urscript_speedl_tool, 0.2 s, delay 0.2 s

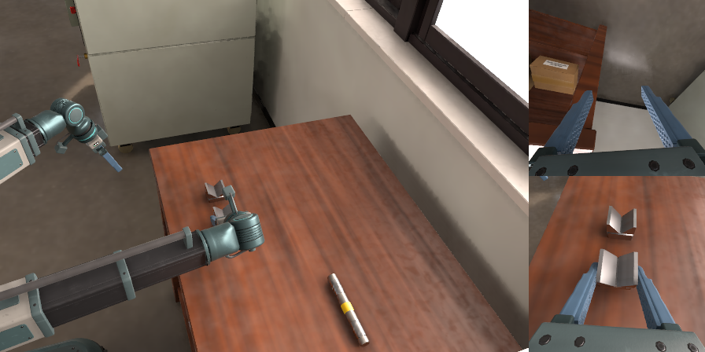R -47 934 755, -24 67 70, 94 0 33, 50. L -413 998 1011, 26 94 21, -65 1 76, 72. Camera 1816, 4 72 70, 100 -6 0

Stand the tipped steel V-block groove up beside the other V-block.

speedl(in_tool([-0.008, 0.005, 0.009, -0.02, -0.06, -0.02]), a=5) # right
rq_move(128) # right
speedl(in_tool([0.000, 0.000, 0.000, 0.00, 0.00, 0.00]), a=5) # left
rq_move(26) # left
